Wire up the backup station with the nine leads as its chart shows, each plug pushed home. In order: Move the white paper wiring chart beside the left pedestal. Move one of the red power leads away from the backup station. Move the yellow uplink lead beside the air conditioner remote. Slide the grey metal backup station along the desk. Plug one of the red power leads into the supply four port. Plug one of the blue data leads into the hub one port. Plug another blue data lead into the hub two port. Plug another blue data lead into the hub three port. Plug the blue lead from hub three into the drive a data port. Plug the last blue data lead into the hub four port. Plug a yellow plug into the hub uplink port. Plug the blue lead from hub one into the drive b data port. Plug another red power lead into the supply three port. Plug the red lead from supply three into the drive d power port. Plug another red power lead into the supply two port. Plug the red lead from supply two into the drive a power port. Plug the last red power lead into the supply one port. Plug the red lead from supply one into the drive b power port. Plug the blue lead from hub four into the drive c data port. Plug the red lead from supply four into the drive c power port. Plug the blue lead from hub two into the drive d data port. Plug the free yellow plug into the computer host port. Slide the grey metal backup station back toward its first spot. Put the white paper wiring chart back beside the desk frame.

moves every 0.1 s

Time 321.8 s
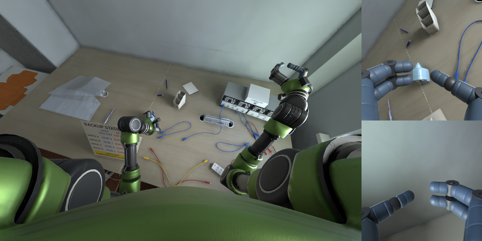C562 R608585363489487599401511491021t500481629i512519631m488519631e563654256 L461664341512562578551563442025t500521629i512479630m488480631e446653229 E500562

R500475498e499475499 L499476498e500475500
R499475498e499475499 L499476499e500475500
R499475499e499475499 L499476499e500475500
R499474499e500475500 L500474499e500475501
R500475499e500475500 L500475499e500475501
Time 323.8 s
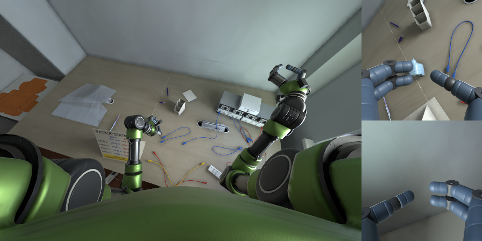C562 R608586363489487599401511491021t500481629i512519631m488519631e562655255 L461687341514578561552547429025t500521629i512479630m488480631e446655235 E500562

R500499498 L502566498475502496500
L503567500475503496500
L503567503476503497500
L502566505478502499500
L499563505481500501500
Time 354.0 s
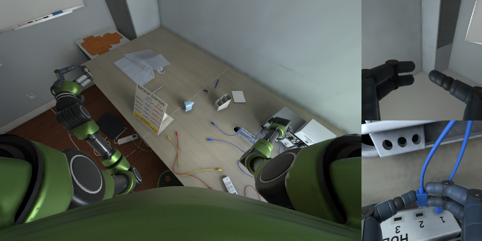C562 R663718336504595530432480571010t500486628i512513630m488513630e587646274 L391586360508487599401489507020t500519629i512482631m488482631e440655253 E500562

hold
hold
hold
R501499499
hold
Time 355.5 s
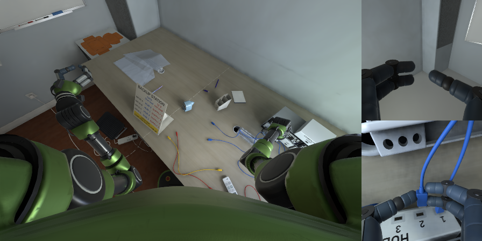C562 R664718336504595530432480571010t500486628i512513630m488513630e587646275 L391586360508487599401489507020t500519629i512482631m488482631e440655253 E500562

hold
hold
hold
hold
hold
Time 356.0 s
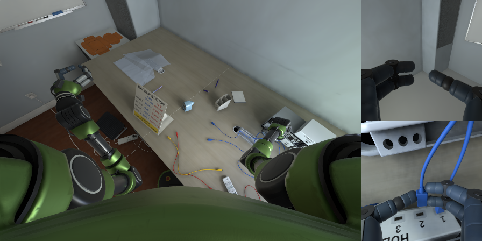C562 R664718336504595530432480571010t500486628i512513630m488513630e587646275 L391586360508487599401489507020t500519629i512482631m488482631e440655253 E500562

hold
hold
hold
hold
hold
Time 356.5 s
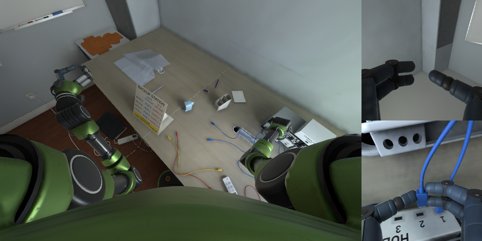C562 R664718336504595530432480571010t500486628i512513630m488513630e587646275 L391586360508487599401489507020t500519629i512482631m488482631e440655253 E500562

hold
hold
hold
R503498502496504497500
R508497504494506495500t500511494i500488493m500488493
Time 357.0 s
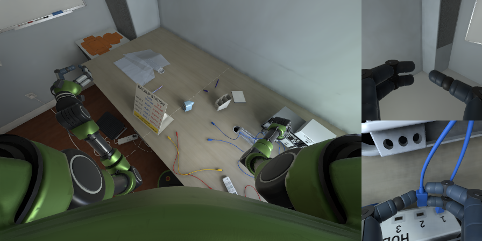C562 R664718336504595530432480571010t500486628i512513630m488513630e587646275 L391586360508487599401489507020t500519629i512482631m488482631e440655253 E500562

R510497507494506495500t500512494
R509499506m500488493
R508499506
R506500503t500509496i500491495m500490495
R504501502t500508496i500492495m500491495
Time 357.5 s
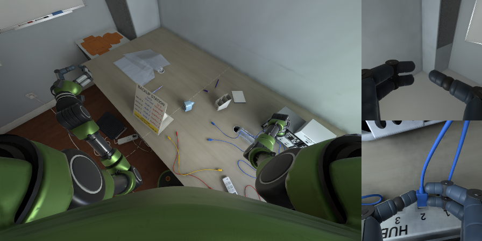C562 R668718339511597524436488576009t500486629i512512630m488513630e591642281 L391586360508487599401489507020t500519629i512482631m488482631e440655253 E500562

R502503501
hold
R501501500
R502501500
R502500501
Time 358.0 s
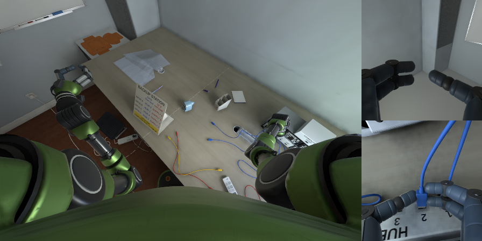C562 R669719340511597524436488576009t500486629i512512629m488513630e593641282 L391586360508487599401489507020t500519629i512482631m488482631e440655253 E500562

R503500502
R503499503
R505499503t500512492i500492497m500491496
R506499504t500513491i500491496m500490495
R508499505t500514490i500490495m500489494
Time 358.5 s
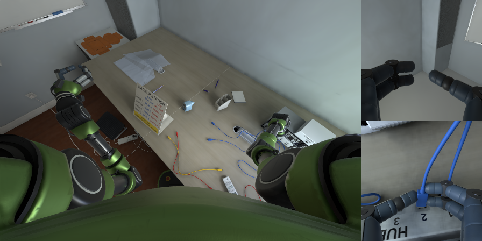C562 R671719341510597523436488576008t500487628i512512629m488513630e594640283 L392586360508487599401489507020t500519629i512482631m488482631e441655254 E500562

R509498506
R510498507t500513492
R512498508i500489495
R513498509
R514498509
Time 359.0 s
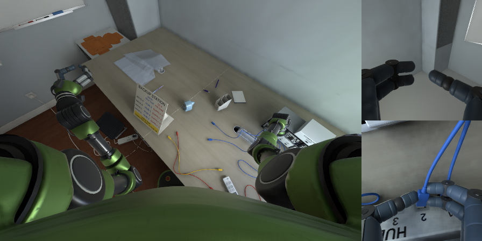C561 R672720342510597523436488576008t500488627i512513629m488513630e597639285 L392587361508487599401489507020t500519629i512482631m488482631e442655254 E500562

R515498509
hold
hold
hold
hold
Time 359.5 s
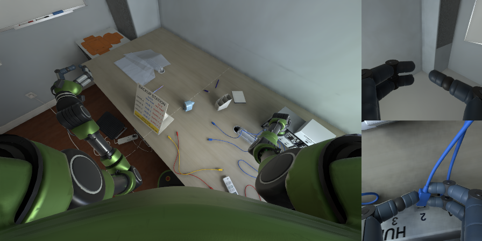C561 R672720342510597524436488576008t500489626i512515630m488513630e598638286 L392587361508487599401489507020t500519629i512482631m488482631e442655254 E500562

hold
hold
hold
R511497506
R509497504
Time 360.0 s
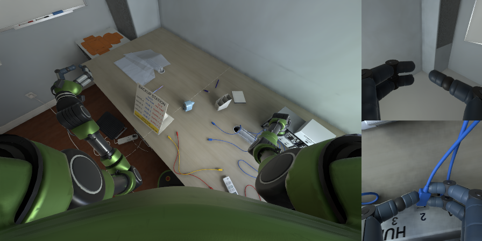C561 R672720342510597524436488576008t500489626i512515630m488513630e597638285 L392587361508487599401489507020t500519629i512482631m488482631e442655254 E500562

R505497501
R501497499
R497498496
R494497494
R491498492
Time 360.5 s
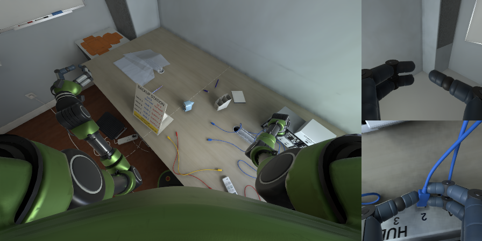C562 R669719340511596524436488576008t500489627i512514630m488514630e592641282 L391586360508487599401489507020t500519629i512482631m488482631e440655253 E500562

R488498491
R489498492
R490498493
hold
hold
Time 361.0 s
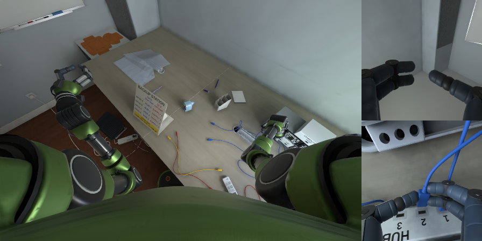C562 R665719337511597524436488576008t500489627i512514630m488514630e588644278 L391586360508487599401489507020t500519629i512482631m488482631e440655253 E500562

R500499499
hold
hold
R502500499503489503500
R504501500505480506500
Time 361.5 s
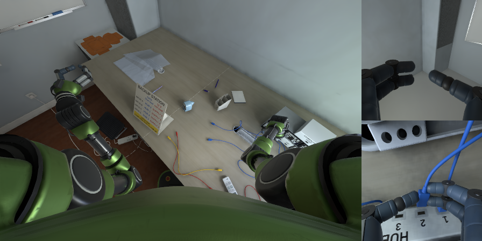C562 R666719337507596526431486571008t500489627i512514630m488514630e588644277 L391586360508487599401489507020t500519629i512482631m488482631e440655253 E500562

R503501499504482505500
R502500500
R503499502
R506499504
R508498505
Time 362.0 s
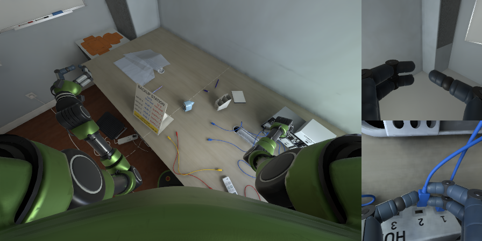C562 R667719338500596529424482562008t500489627i512514630m488514630e591644277 L391586360508487599401489507020t500519629i512482631m488482631e440655253 E500562

R507499504
hold
hold
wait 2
R500499500
R501499501
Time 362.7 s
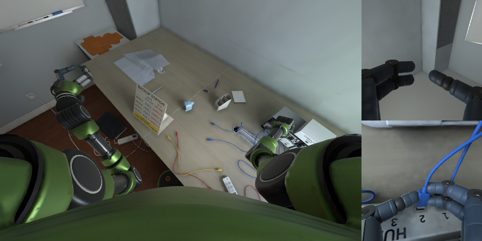C562 R669719340500596529424482562008t500489627i512514630m488514630e593642279 L391586360508487599401489507020t500519629i512482631m488482631e440655253 E500562

R502499501
R502499501
R503499501
R503499502
R503498502
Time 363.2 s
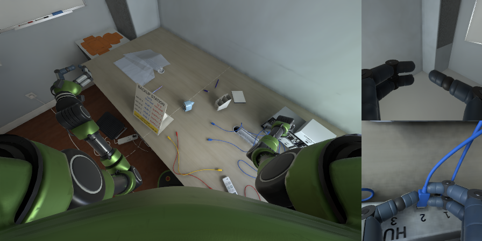C562 R670720340500596529424482562008t500489627i512514630m488514630e594641280 L391586360508487599401489507020t500519629i512482631m488482631e440655253 E500562

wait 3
R501499500
R500499500
hold
R499497500
hold
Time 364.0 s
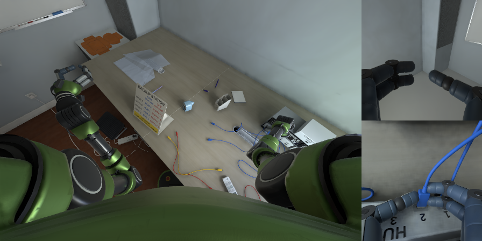C562 R670719341500596529424482562008t500489627i512514630m488513630e594641280 L391586360508487599401489507020t500519629i512482631m488482631e440655253 E500562

R500498499
R499499498
R500499498
R501499499
R502498500
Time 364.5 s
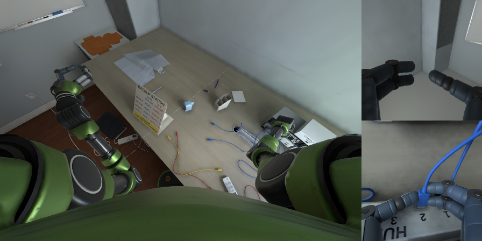C562 R670719340500596529424482562008t500488627i512514630m488514630e594641280 L391586360508487599401489507020t500519629i512482631m488482631e440655253 E500562

hold
R502498500
R502499500
R501500499
R501500498
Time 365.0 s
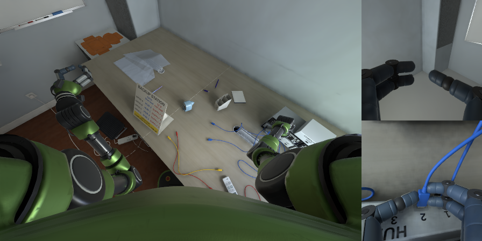C562 R671719340500596529424482562008t500489627i512514630m488514630e595641280 L391586360508487599401489507020t500519629i512482631m488482631e440655253 E500562

hold
R499500499
R499500500
R500501500
R501500500
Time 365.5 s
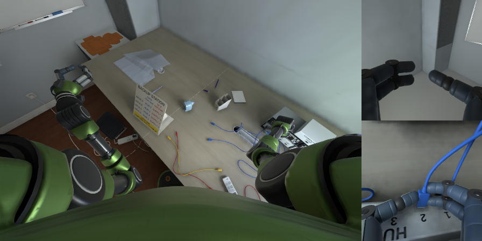C562 R670720340500596529424482562008t500489627i512514630m488514630e594641280 L391586360508487599401489507020t500519629i512482631m488482631e440655253 E500562

hold
R502500501
R501500501
R499499501
hold
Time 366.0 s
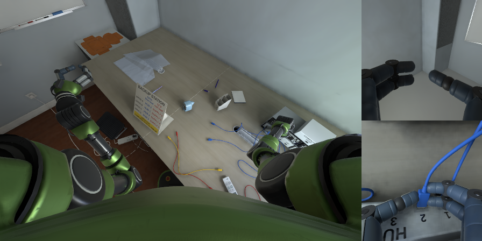C562 R671720341500596529424482562008t500488627i512514630m488513630e595641280 L391586360508487599401489507020t500519629i512482631m488482631e440655253 E500562

hold
R498498500
R498497501
R499498502
hold
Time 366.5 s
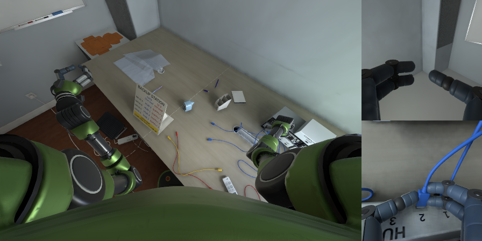C562 R670720341500596529424482562008t500488627i512514630m488513630e594641280 L391586360508487599401489507020t500519629i512482631m488482631e440655253 E500562

R500499502
R501498502
R500497502
hold
R499497501
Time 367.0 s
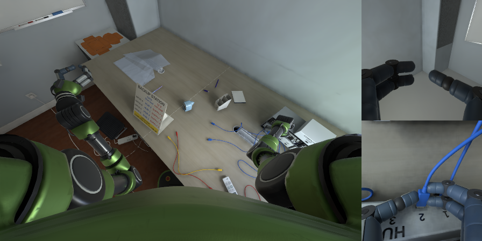C562 R670719341500596528424482562008t500488627i512514630m488513630e594641281 L391586360508487599401489507020t500519629i512482631m488482631e440655253 E500562

R499497500
R499497499
R499498500
R500498501
R501498501
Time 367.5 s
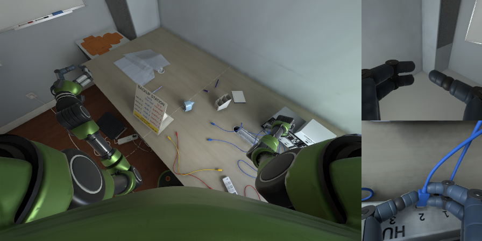C562 R670719341500596528424482562008t500488627i512514630m488513630e594641280 L391586360508487599401489507020t500519629i512482631m488482631e440655253 E500562

R502498501
R503498502
R502497501
R502497500
R501497498
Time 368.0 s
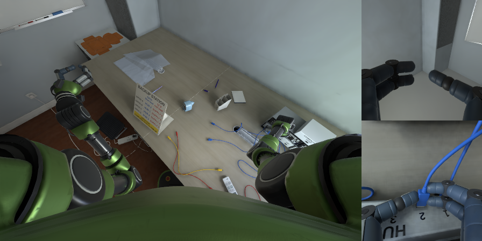C562 R670719341500596528424482562008t500488627i512514630m488513630e594641280 L391586360508487599401489507020t500519629i512482631m488482631e440655253 E500562

R502498498
R501498498
R501499497
R502499498
R502499497
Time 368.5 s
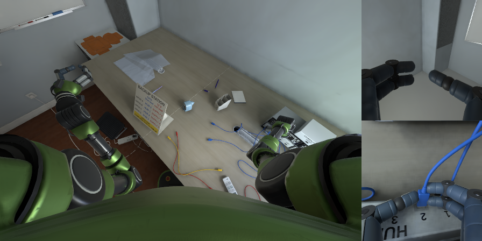C562 R671719340500596529423482562008t500488627i512513630m488514630e594641280 L391586360508487599401489507020t500519629i512482631m488482631e440655253 E500562

R501500497
hold
R502499499
R502498500
hold
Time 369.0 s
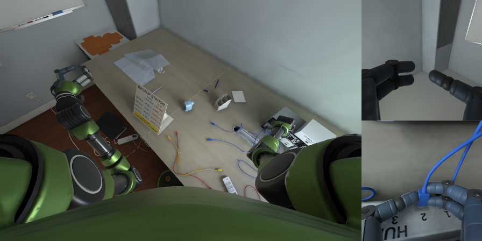C562 R671719340500596529423482562008t500488627i512513630m488514631e594641280 L391586360508487599401489507020t500519629i512482631m488482631e440655253 E500562

R503498501
hold
R503499500
R502501499
hold
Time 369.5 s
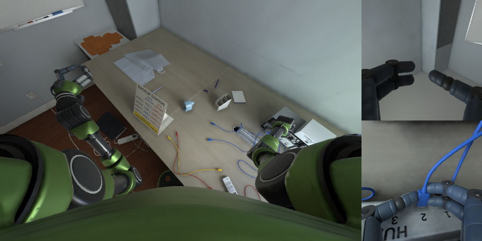C562 R671720340500596529423482562008t500488627i512513630m488514630e595641280 L391586360508487599401489507020t500519629i512482631m488482631e441655253 E500562

hold
R500501499
hold
R500501499
R498501499
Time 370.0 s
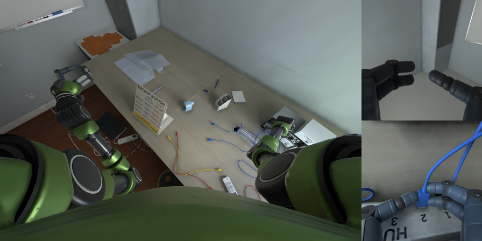C562 R671720340501596529423482562008t500488627i512513630m488514630e594641280 L391586360508487599401489507020t500519629i512482631m488482631e440655253 E500562

R499502500
R500502500
R501501501
hold
R502500501
hold
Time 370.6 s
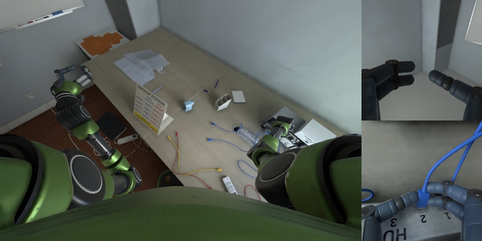C562 R671720341500596529424482562008t500488627i512514630m488513630e595641281 L391586360508487599401489507020t500519629i512482631m488482631e441655253 E500562

R503499501
hold
R502499501
R500500501
R500499501
hold
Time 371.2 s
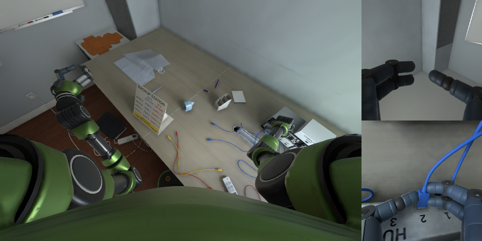C562 R671720341501596529424482562008t500488627i512514630m488513630e595641281 L391586360508487599401489507020t500519629i512482631m488482631e440655253 E500562

R501498501
hold
R502498502
R501499502
R500498502
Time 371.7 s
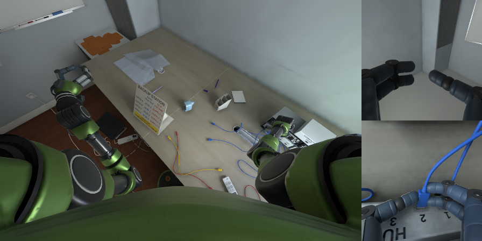C562 R671720341500596529424482562008t500488627i512514630m488513630e595640281 L391586360508487599401489507020t500519629i512482631m488482631e440655253 E500562

hold
hold
R501498501
R502498501
hold
R502498502
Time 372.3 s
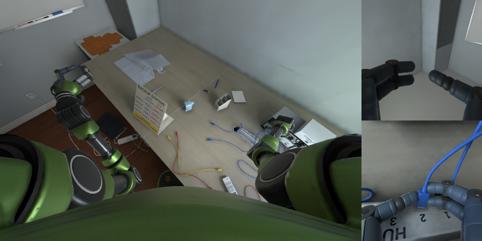C562 R671720341500596529424482562008t500488627i512514630m488513630e595641281 L391586360508487599401489507020t500519629i512482631m488482631e440655253 E500562

R500497502
R499496503
hold
R498496501
R500498500
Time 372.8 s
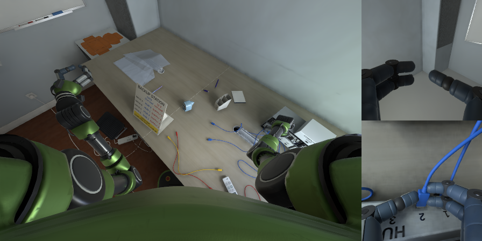C562 R670719341500596529424482562008t500488627i512514630m488513630e594641280 L391586360508487599401489507020t500519629i512482631m488482631e440655253 E500562

R501498500
R502499501
hold
R502498502
R501497502
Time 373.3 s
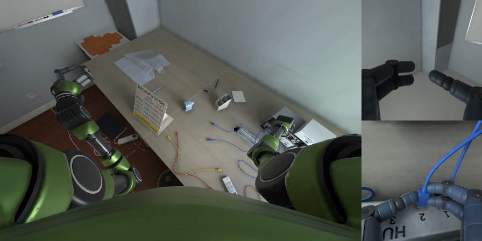C562 R671720341500596528424482562008t500488627i512514630m488513630e595640281 L391586360508487599401489507020t500519629i512482631m488482631e440655253 E500562

R501496501
R501497500
R502498501
hold
hold
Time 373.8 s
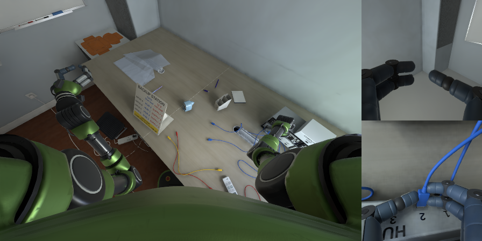C562 R671719341500596528424482562008t500488627i512514630m488513630e595640281 L391586360508487599401489507020t500519629i512482631m488482631e440655253 E500562

R503497502
R502497501
R501496500
hold
R502498501
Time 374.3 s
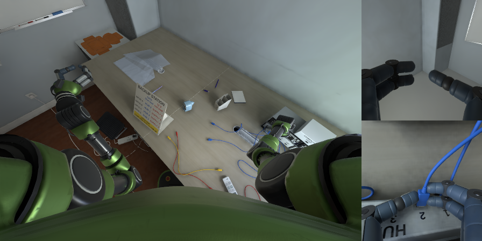C562 R671719341500596528424482562008t500488627i512513630m488513631e594641280 L391586360508487599401489507020t500519629i512482631m488482631e440655253 E500562

hold
R503498501
R503497502
R503496500
R502497500
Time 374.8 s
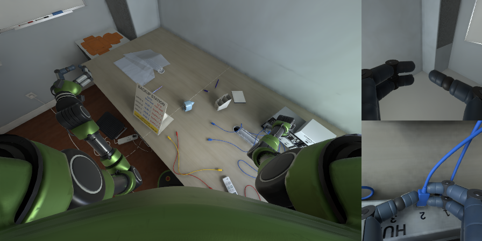C562 R671719341500596528424482562008t500488627i512513630m488513631e595640281 L391586360508487599401489507020t500519629i512482631m488482631e440655253 E500562

R502498500501500500500
hold
R502498501
hold
R502498500
R502497498
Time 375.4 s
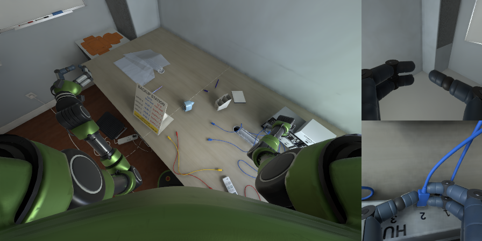C562 R671719341500596529424481562008t500488627i512513630m488513631e595641280 L391586360508487599401489507020t500519629i512482631m488482631e440655253 E500562

R501498499
R502499500
R502499501
R503498501
hold
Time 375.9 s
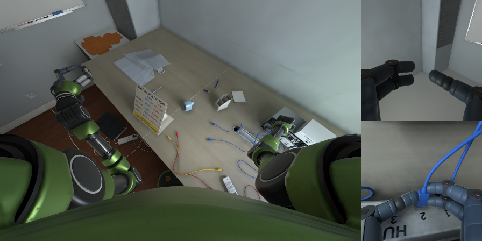C562 R671719341500596529424481562008t500488627i512513630m488513631e595640281 L391586360508487599401489507020t500519629i512482631m488482631e441655253 E500562

R503498500
R502498499
hold
R502499500
hold
R503498501
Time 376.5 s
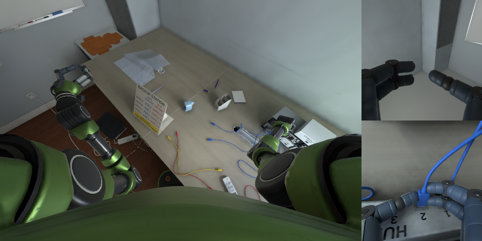C562 R671719341500596529424481562008t500488627i512513630m488513631e595641280 L391586360508487599401489507020t500519629i512482631m488482631e440655253 E500562

hold
R503499499
R502499499
hold
R501499500
R502499501
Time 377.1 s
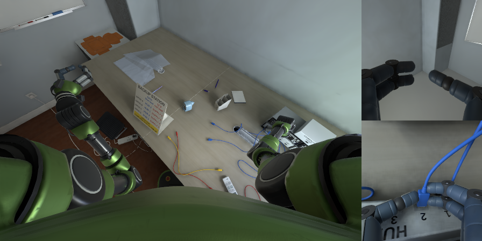C562 R671720341500596529423481562008t500488627i512513630m488514631e595641280 L391586360508487599401489507020t500519629i512482631m488482631e440655253 E500562

hold
hold
R502499499
hold
R502500500
R502499501
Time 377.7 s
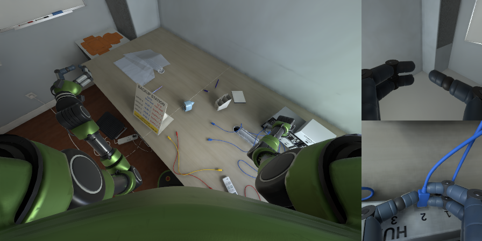C562 R671720341500596529424481562008t500488627i512513630m488514630e595641280 L391586360508487599401489507020t500519629i512482631m488482631e440655253 E500562

hold
hold
R502499500
R501500500
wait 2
R502499501
hold
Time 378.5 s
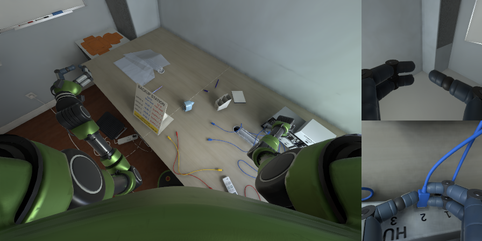C562 R671720341500596529424481562008t500488627i512514630m488513630e595640281 L391586360508487599401489507020t500519629i512482631m488482631e440655253 E500562

hold
R502500501
R501500501
hold
R501499501
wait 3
R500500501
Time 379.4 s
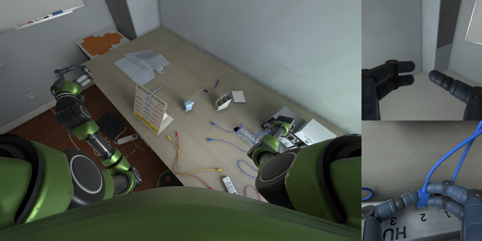C562 R671720341500596529424481562008t500488627i512514630m488513630e595640281 L391586360508487599401489507020t500519629i512482631m488482631e440655253 E500562

R499500501
hold
hold
R501500502
R502500503
R504500504
